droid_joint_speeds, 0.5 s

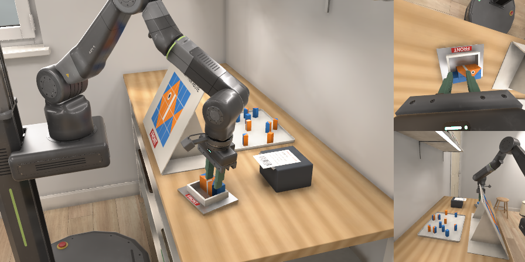R joints 44 56 68 6 65 -64, 430 -422 68, -5 19 -98, -28 94 20, 31. Torso joints 478. Base. Camera 163 -1298 650, 23 87 -43, 96 -27 -3

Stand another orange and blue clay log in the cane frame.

[-0.41, -0.12, 0.17, 0.07, -0.10, 0.35, 0.76, 0.000, 0.000, 0.000, 0.000]
